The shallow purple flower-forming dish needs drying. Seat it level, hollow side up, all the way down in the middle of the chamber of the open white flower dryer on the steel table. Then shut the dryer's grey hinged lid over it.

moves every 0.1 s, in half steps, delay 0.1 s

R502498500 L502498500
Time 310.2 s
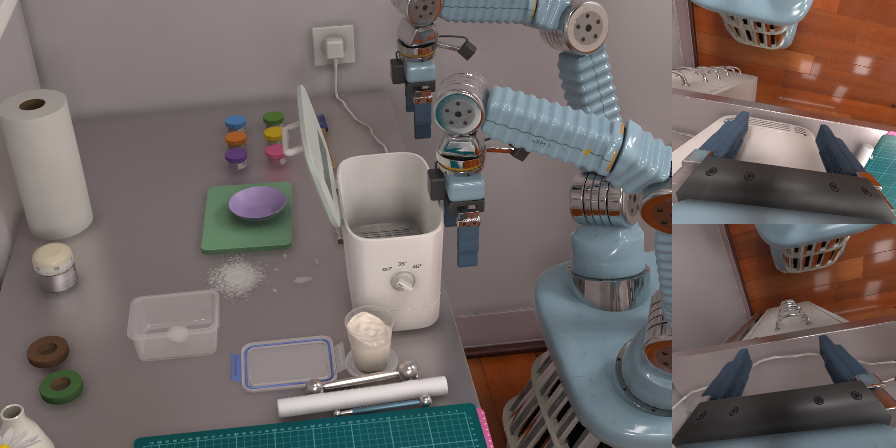C534 R527726663500600500508500400094e600692686 L535723562500600500508500400094e608694547

R502492500 L502492500
R502478500e498482498 L502478500e498482500
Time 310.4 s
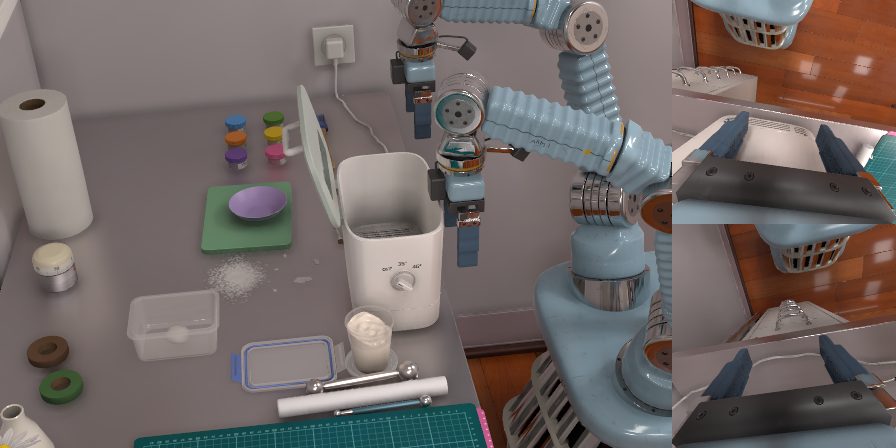C534 R527726663500600500508500400094e600692686 L535723562500600500508500400094e608694547

R502460500e500464498 L502460500e498464500
R502450500e498454498 L502450500e498454500
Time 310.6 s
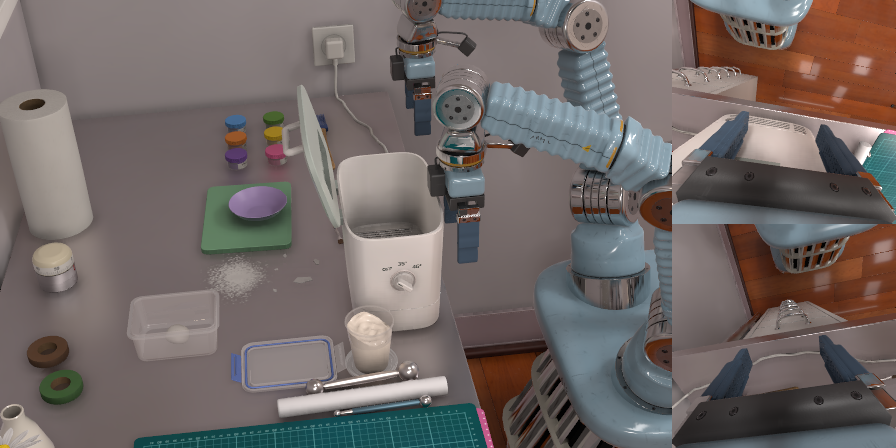C534 R527723663500600500508500400094e600691685 L535720562500600500508500400094e608693547

R502450502e498458498 L502450500e496458502
R500454502e498460498 L500454502e498460502
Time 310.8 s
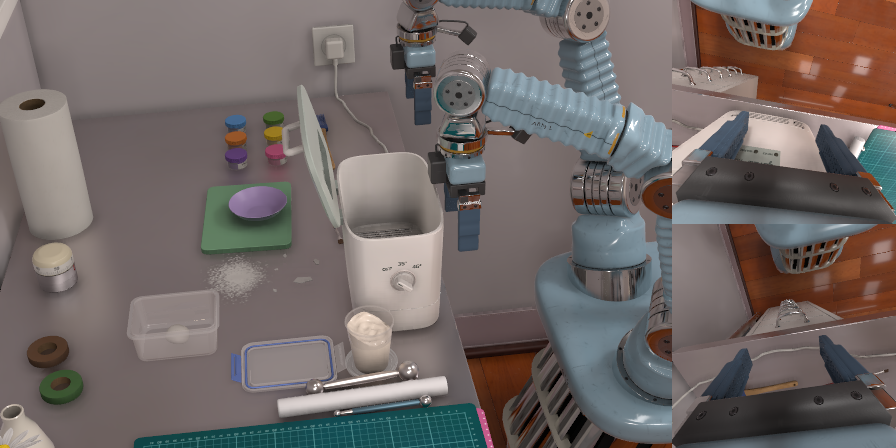C534 R527718663500600500508500400094e600686685 L535714562500600500508500400094e608688547

R502466500e502460502 L500466502e502460498
Le504476498
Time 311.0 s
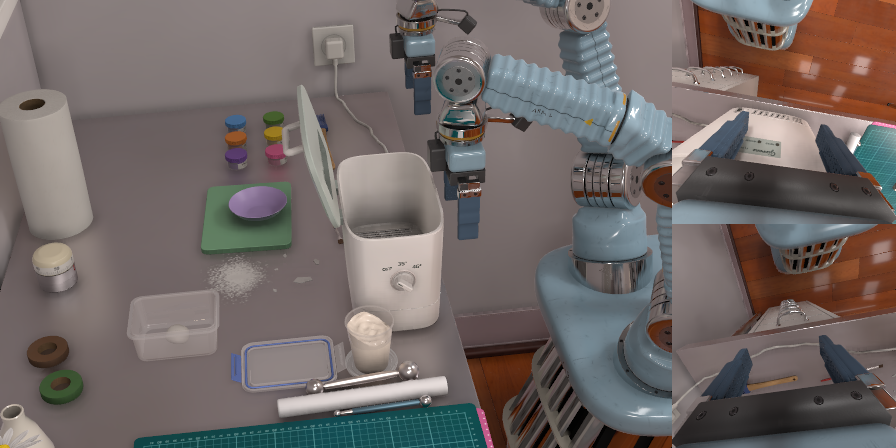C534 R527713663500600500508500400094e599682685 L535710562500600500508500400094e607683547

R502496500
hold
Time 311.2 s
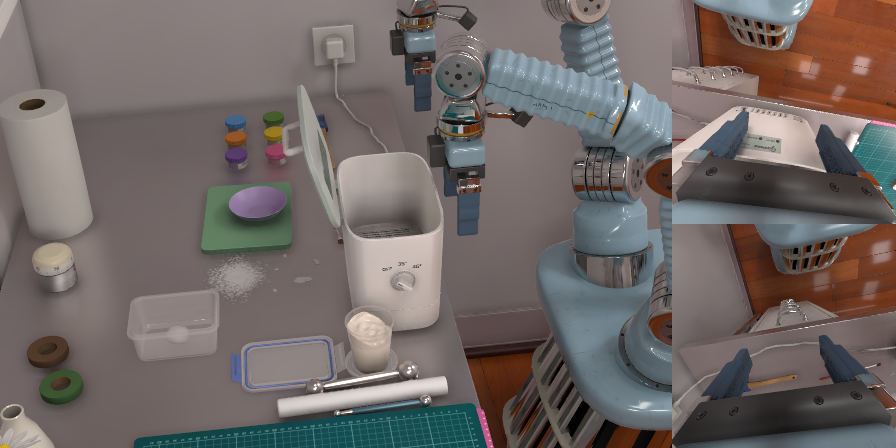C534 R527713663500600500508500400094e600678686 L535709562500600500508500400094e608680547

L502496500
hold
R494498499498502502486 L506496497
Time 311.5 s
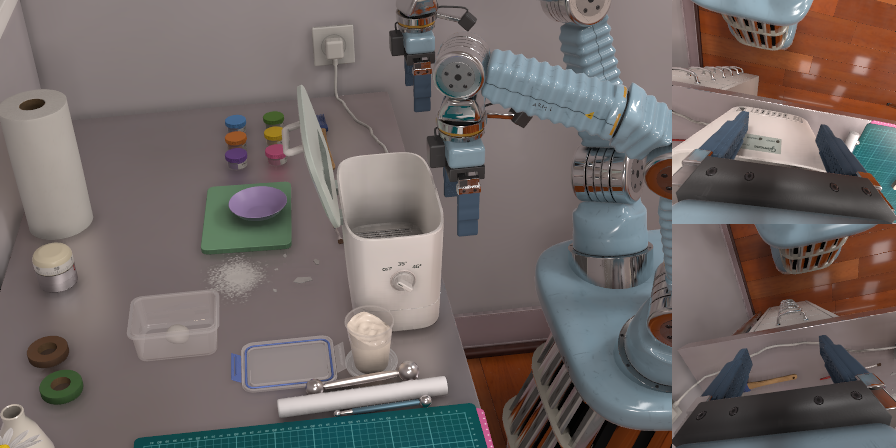C534 R527713663500600500508500400094e600679686 L535709562500600500508500400094e608680547

R465502490490506505500 L519496490
R433506479483512506468 L536498480
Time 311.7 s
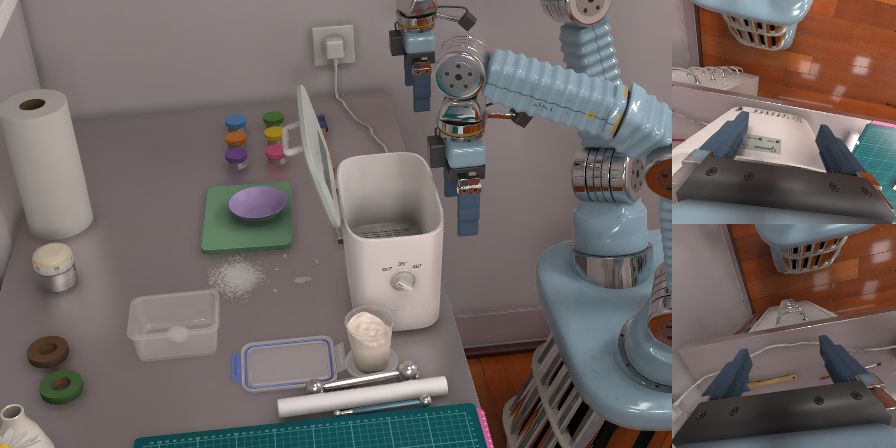C534 R526713663500600500507500400093e600679685 L535709562500600500508500400094e608680547

R413508473477516509500 L551498468
R402510470473518513476 L560496463
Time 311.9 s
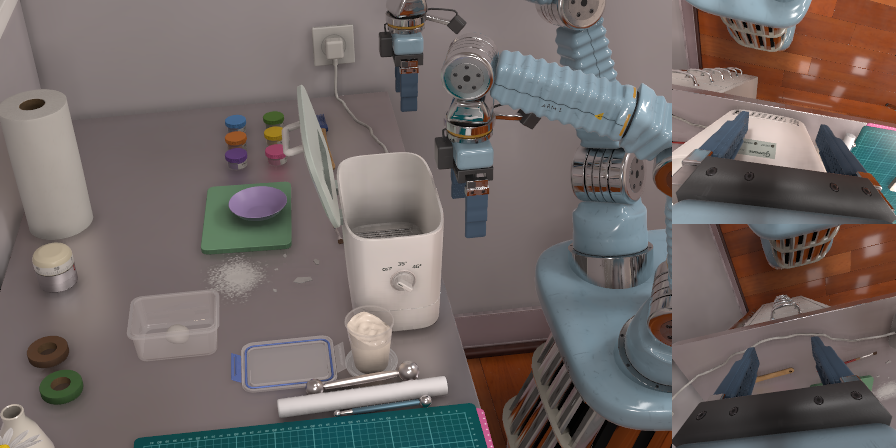C534 R520714661498600493503494400066e595679682 L539709560500600500508500400094e612680545

R396510469471520513500 L562494463
R392510469471520513478 L557496468
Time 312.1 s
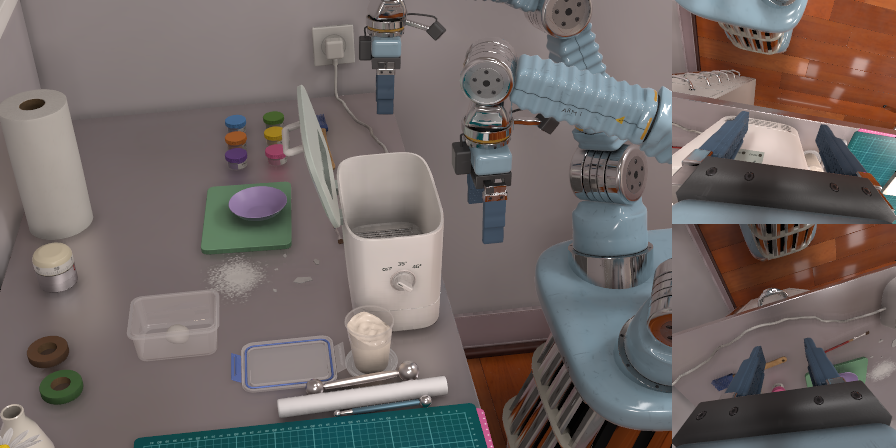C534 R509715658493599485497484401048e589681678 L545709556500600500508500400094e618680543

R392512469473518513500 L544498475
R396512469473518515495 L531496485
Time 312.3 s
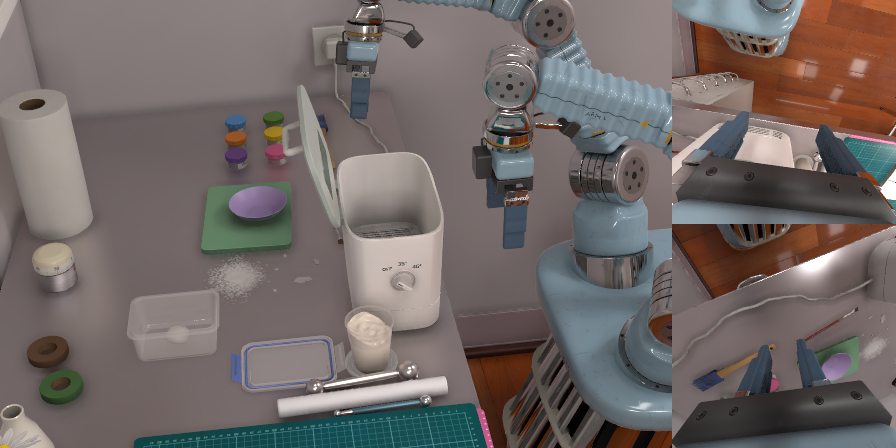C534 R498716654488596475491474404029e581684675 L551709552500600500508500400094e625680540

R398516469473520515500 L517496492
R400522468472520517500
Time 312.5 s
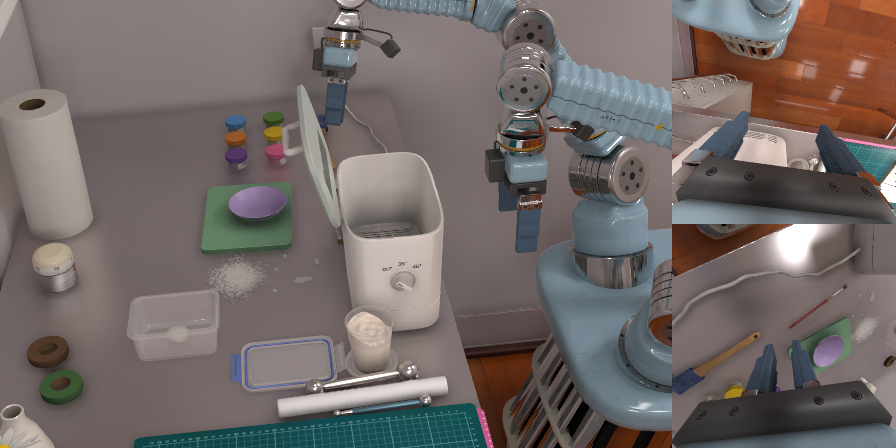C534 R486718651481593467486465407024e574688673 L554709550500600500508500400094e628681539

R402530468472520517500
R414534469476518517500
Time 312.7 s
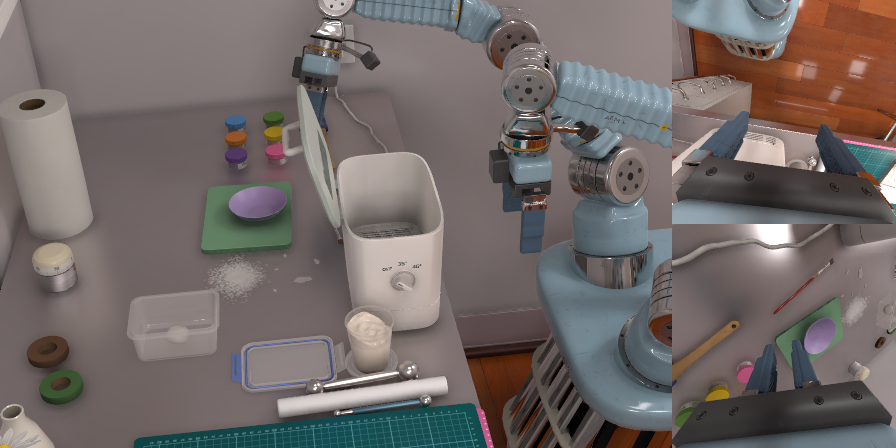C534 R476721648474588460482455412024e568692673 L555709550500600500508500400094e628681539

R436538469483514514500
R461536472489508509500
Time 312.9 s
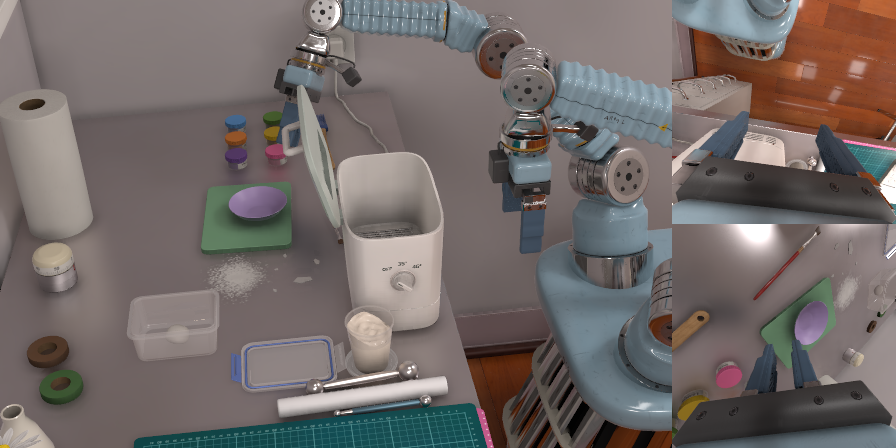C534 R466725645467583455479447418024e564695672 L555709550500600500508500400094e628681539

R482520484
hold
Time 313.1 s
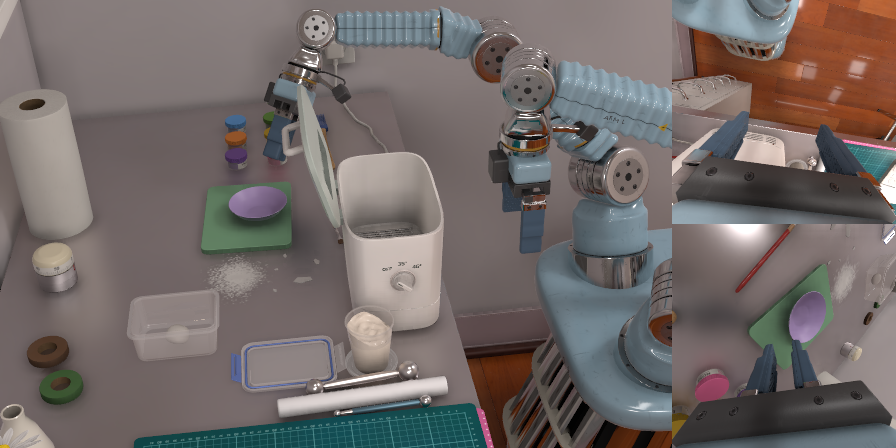C534 R461729642463580452478443421024e562696672 L555709550500600500508500400094e628681539

hold
hold
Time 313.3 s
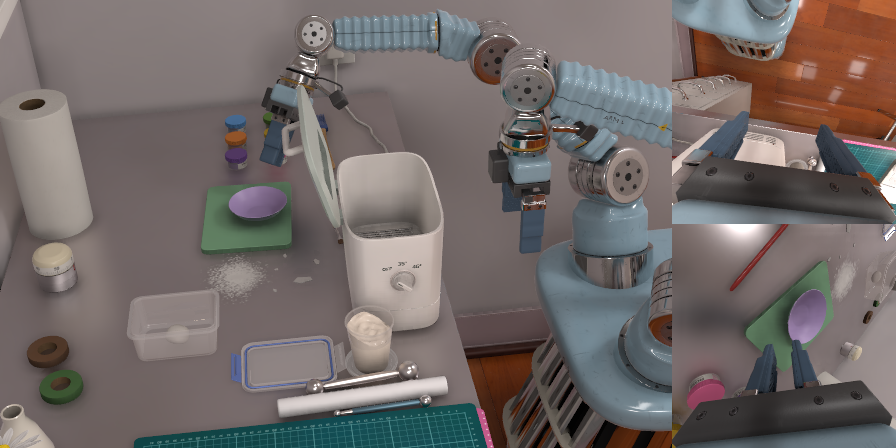C534 R460730641462579452478442422024e562696672 L555709550500600500508500400094e628681539

hold
R502496500
R504494500 L502494502
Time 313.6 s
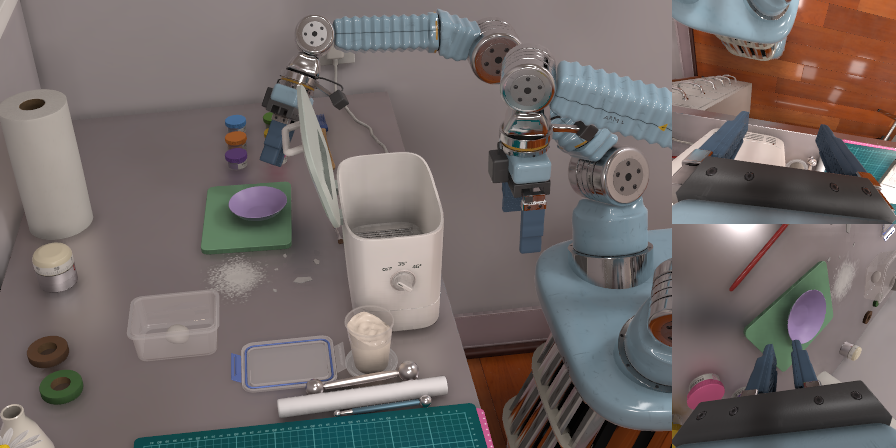C534 R461730641462579452478442422024e562696672 L555709550500600500508500400094e628681539

hold
hold
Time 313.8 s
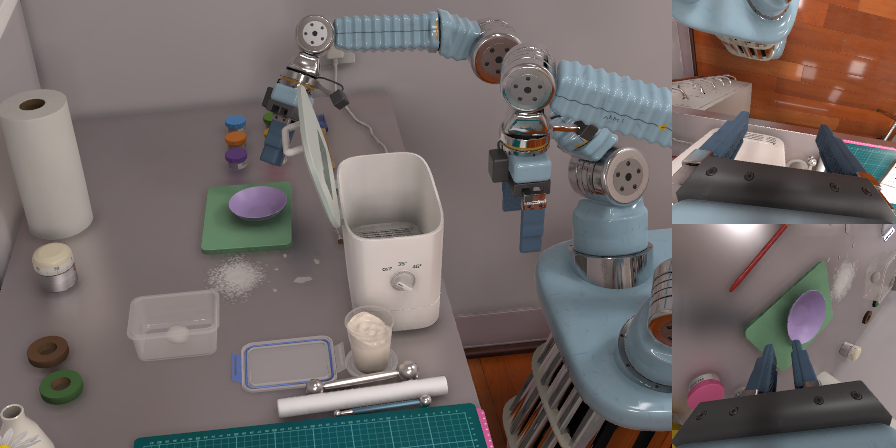C534 R461730641462579452478442422024e562696672 L555709550500600500508500400094e628681539

L502498500
hold
R502498496
R498508482
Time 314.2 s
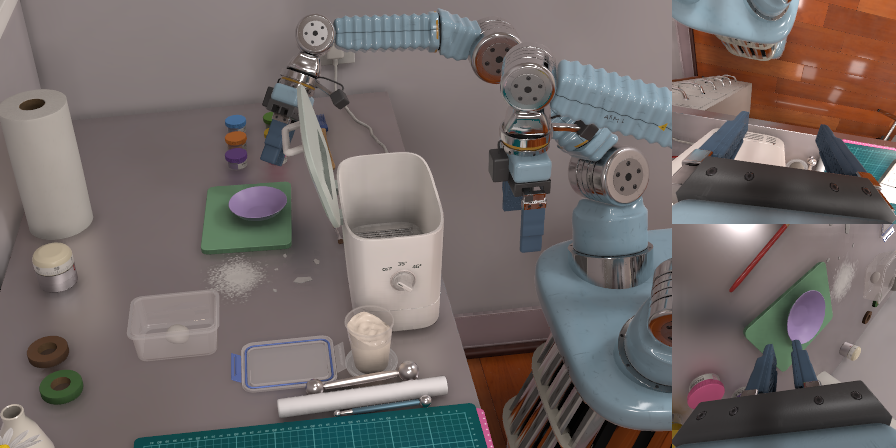C534 R461730641462579452478442422024e562696672 L555709550500600500508500400094e628681539

R494520466
R492528465
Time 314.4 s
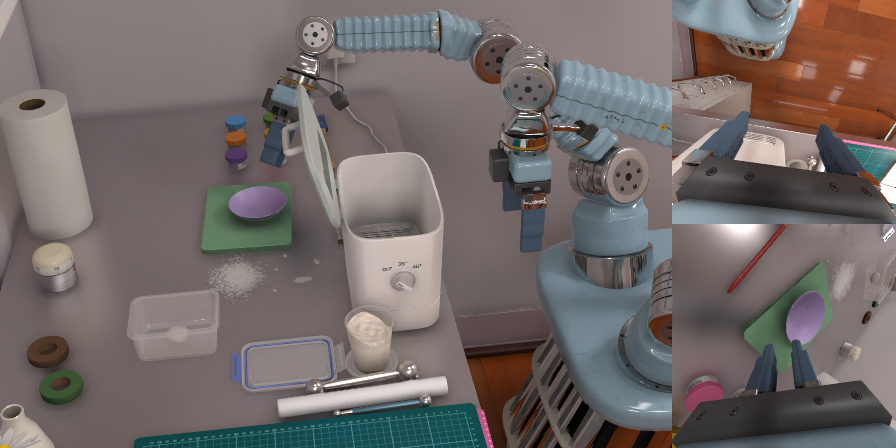C534 R460731639462579452478442422024e562696671 L555709550500600500508500400094e628681539

R491528471
R492524481
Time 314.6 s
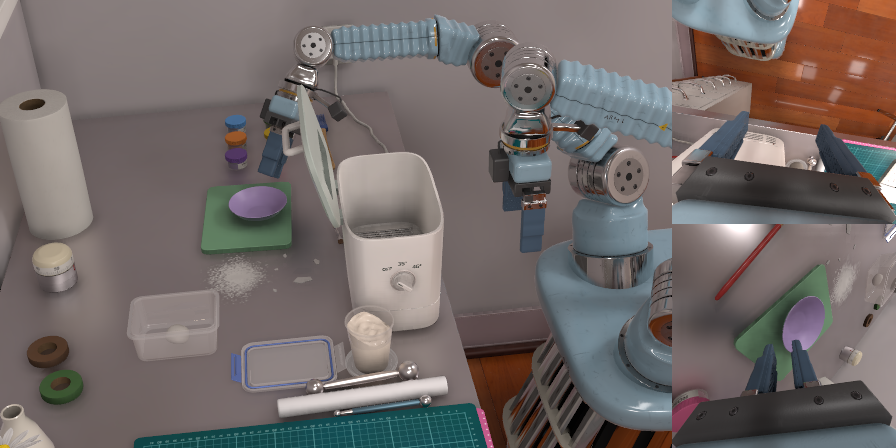C534 R459734635462579452478442421024e561697669 L555709550500600500508500400094e628681539

R492518485
R495508492
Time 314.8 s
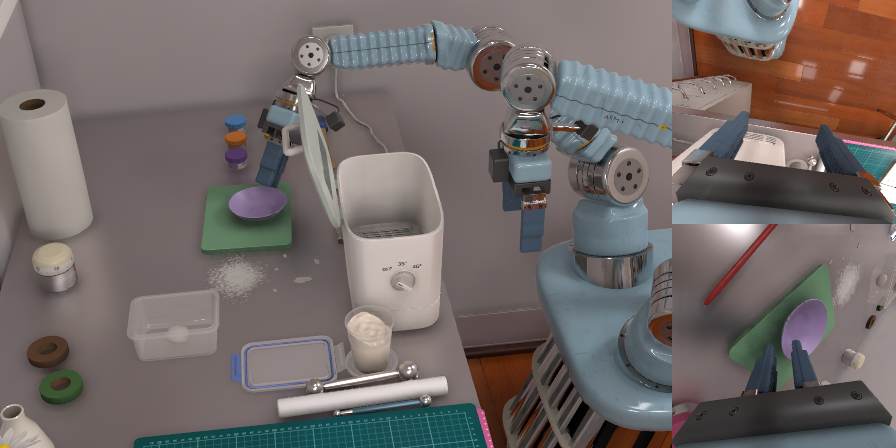C534 R458737633462579452478442421024e560698668 L555709550500600500508500400094e628681539

hold
hold
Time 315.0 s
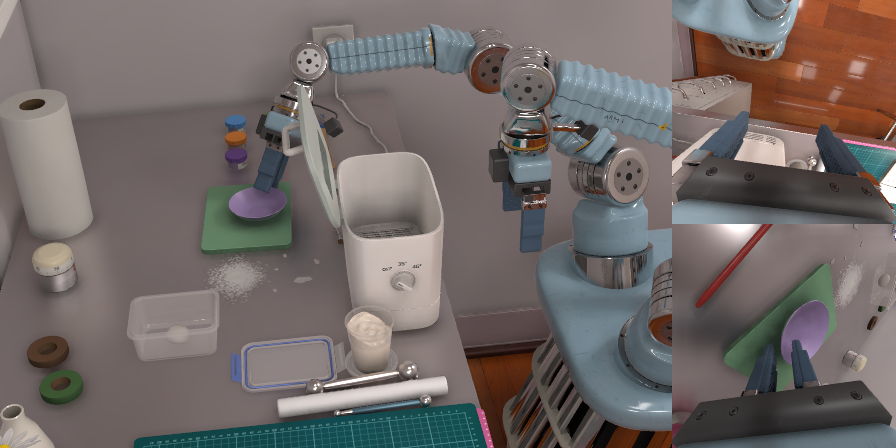C534 R457739632462579452478442421024e560698667 L555709550500600500508500400094e628681539

R502498502500500500494
hold
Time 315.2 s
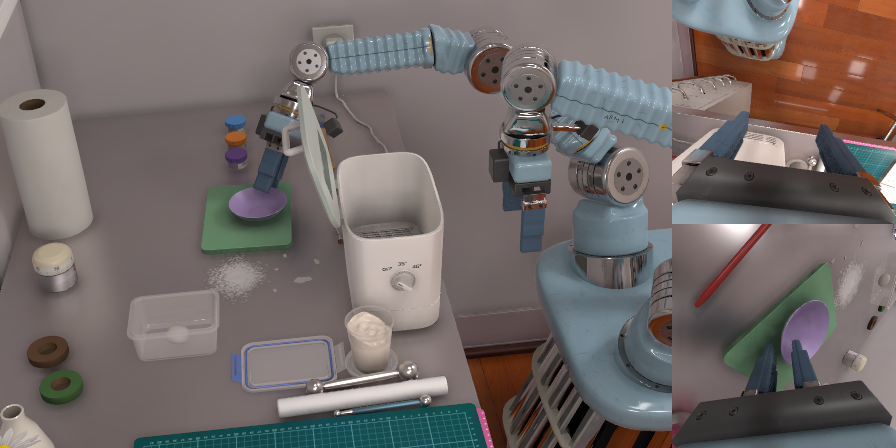C534 R457739632462579452478442422024e560698667 L555709550500600500508500400094e628681539

R502496502500500500494
R502496502500500500494
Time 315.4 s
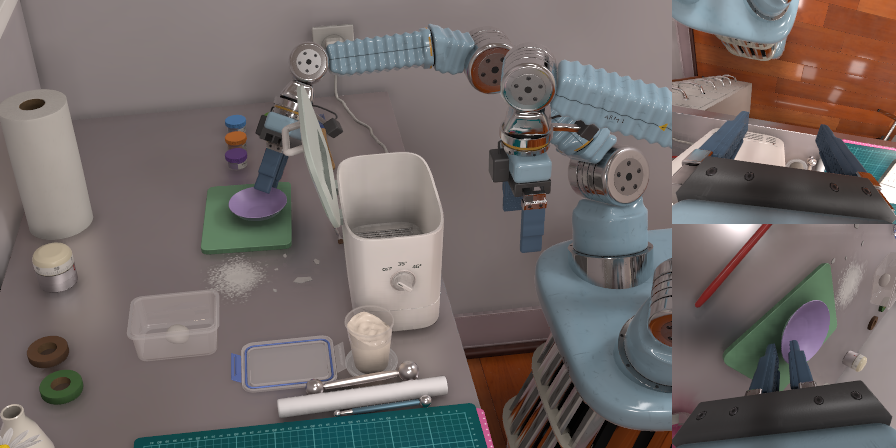C534 R457739632462579452478442421015e560698667 L555709550500600500508500400094e628681539

R502496500500500500495
R500496500500500500496
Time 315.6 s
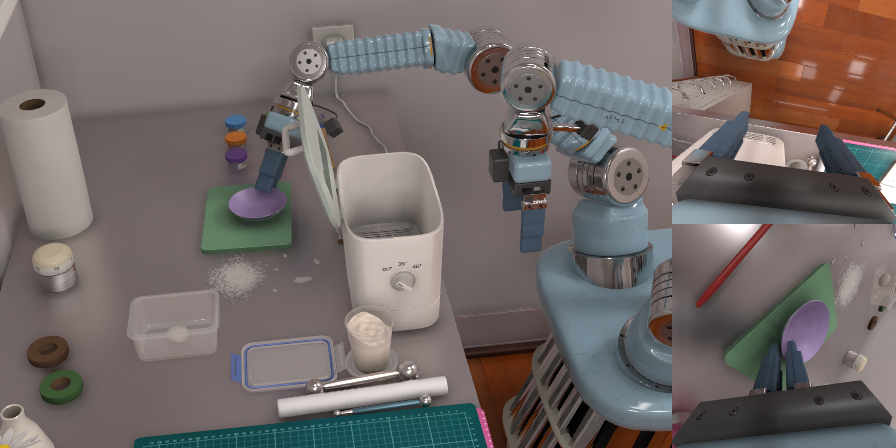C534 R458739632462579452478442421009e560698667 L555709550500600500508500400094e628681539

R500496500500500500497
R502498502500500500497
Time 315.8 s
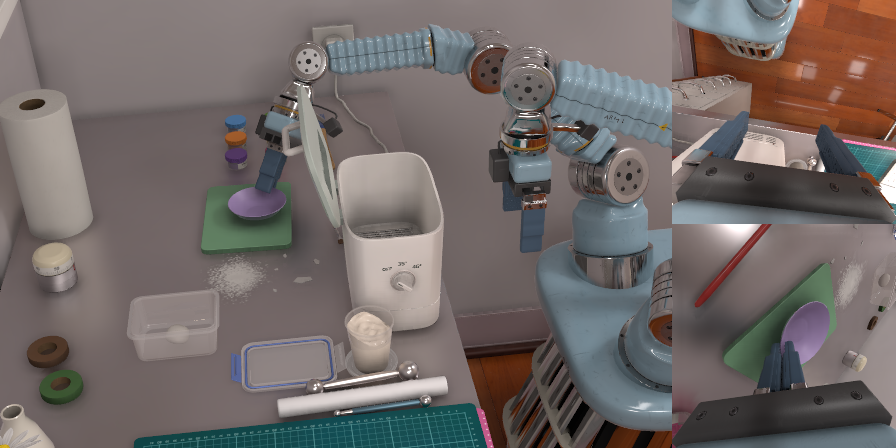C534 R457738632462579452478442421005e559698667 L555709550500600500508500400094e628681539

hold
hold
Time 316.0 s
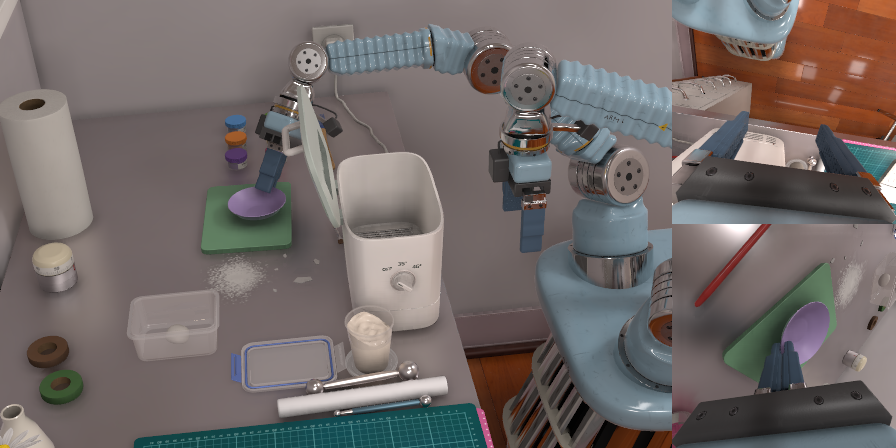C534 R457738632462579452478442421005e559698667 L555709550500600500508500400094e628681539

R502498500500500500504
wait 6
R508464499
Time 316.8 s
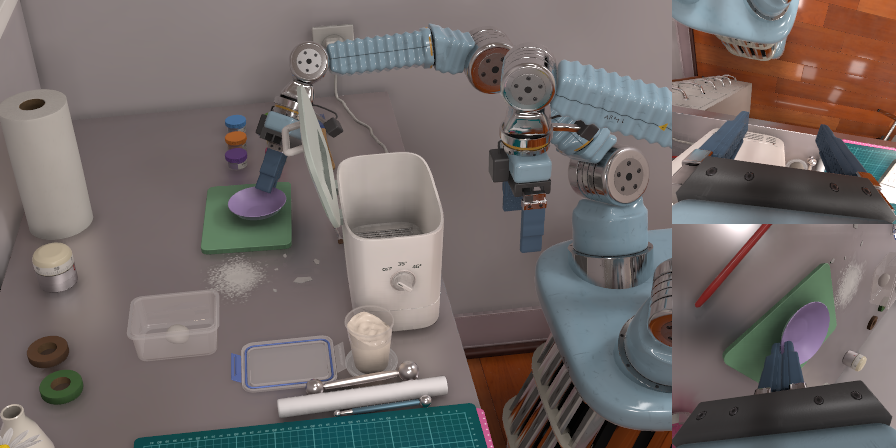C534 R458738632462579452478442422005e560698667 L555709550500600500508500400094e628681539

R519430494500498498500
R545412485502494496500
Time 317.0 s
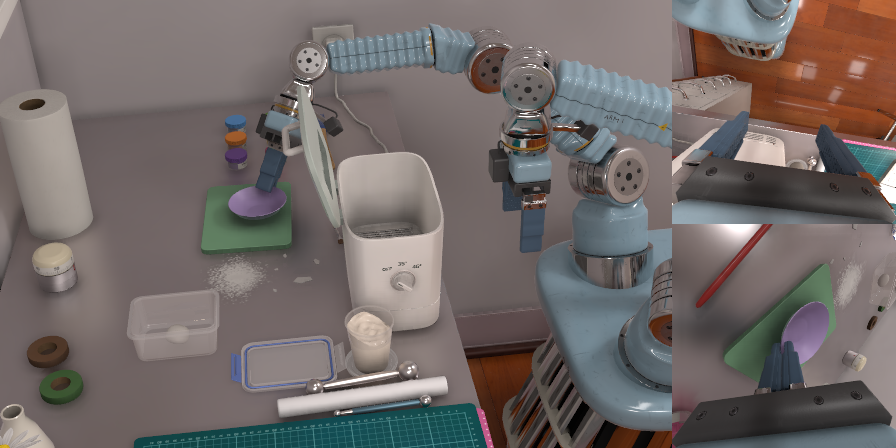C534 R458736632462579452478442422005e560698667 L555709550500600500508500400094e628681539

R566414479502490496500
R580414477499486494500
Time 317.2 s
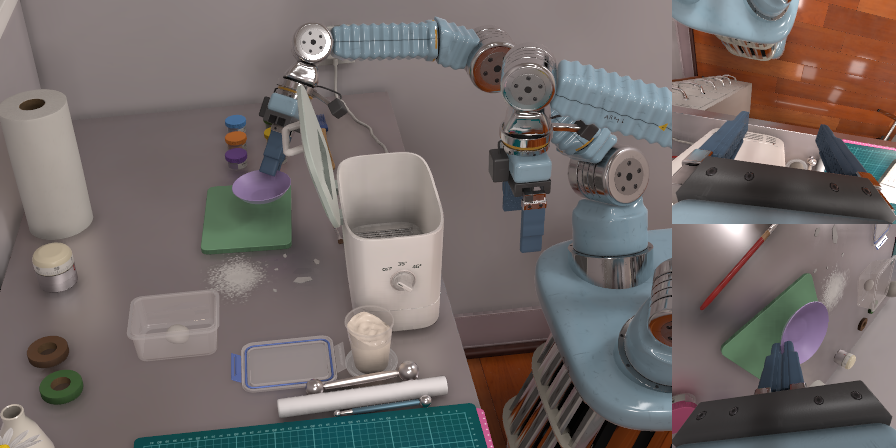C534 R462727630464580452479443421005e561697667 L555709550500600500508500400094e628681539

R586420479499484492500e534474496
R588422480501484494500
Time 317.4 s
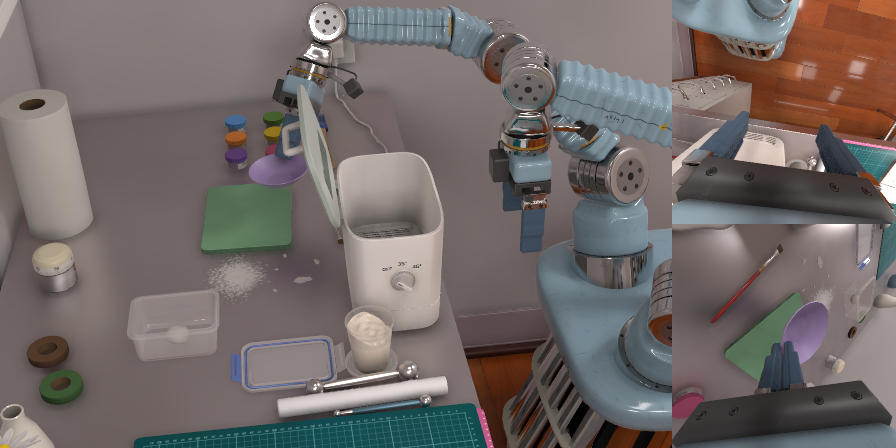C534 R470718628467580450482443420004e565693667 L555709550500600500508500400094e628681539

R591422484500484496500
R589422486498484498500
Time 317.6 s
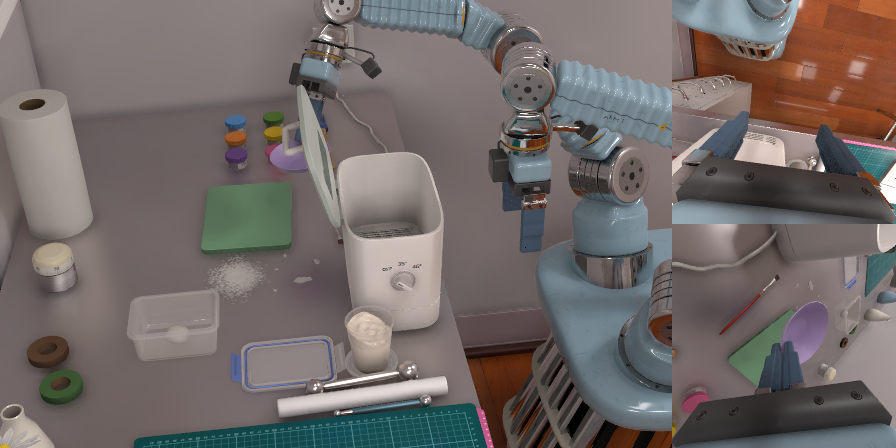C534 R479710625472581449485444419004e570690667 L555709550500600500508500400094e628681539

R588424480498484500500
R583430463498486502500
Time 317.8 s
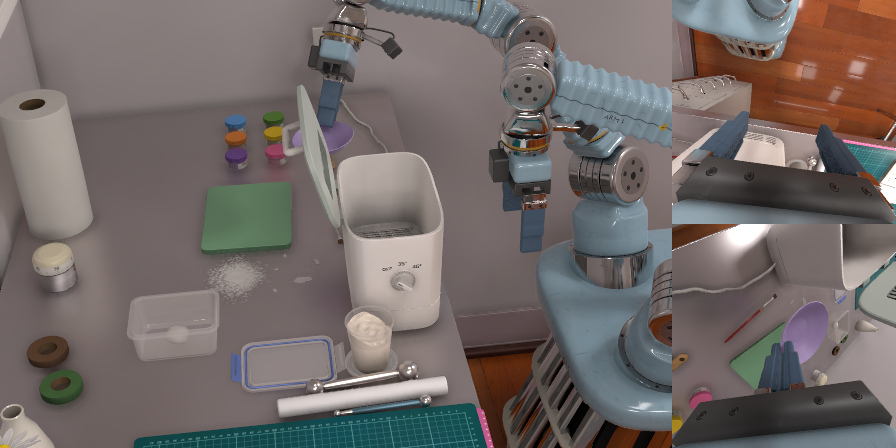C534 R489702624476581447489443418004e575687668 L555709550500600500508500400094e628681539

R574438444497486506500
R558454419497488508500
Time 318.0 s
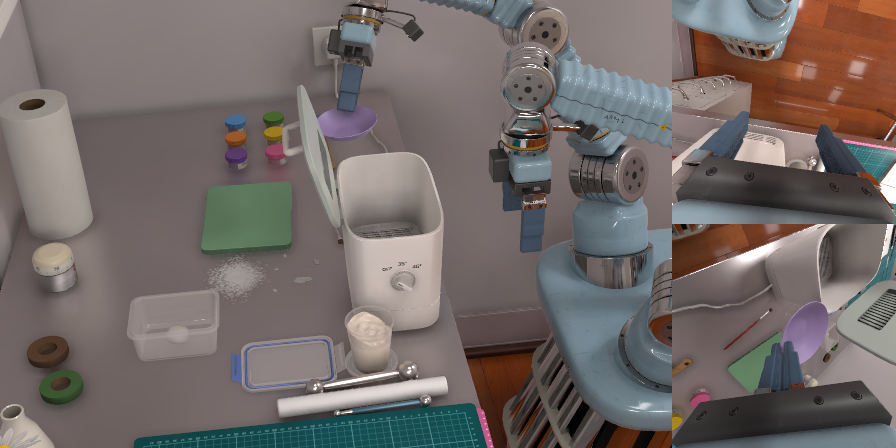C534 R497695620478581445494443418004e579684669 L555709550500600500508500400094e628681539

R540474401499490510500
R525494393499492510500
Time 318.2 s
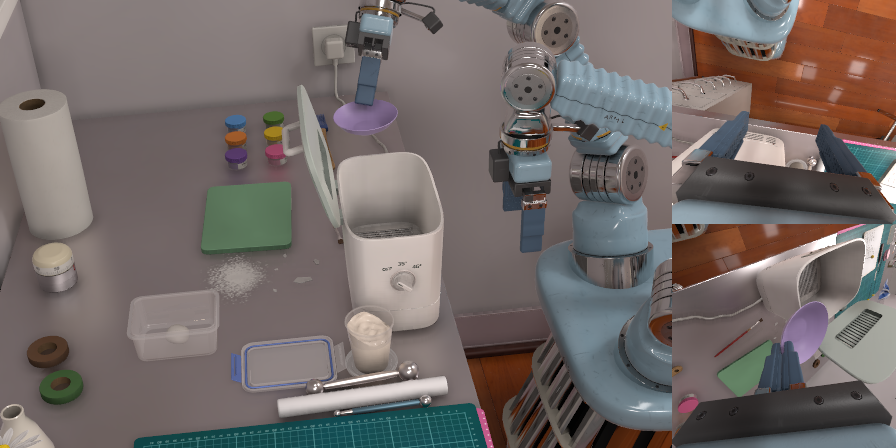C534 R504690612478579443500442419004e583683667 L555709550500600500508500400094e628681539

R515508396499494512500
R511514410501496510500
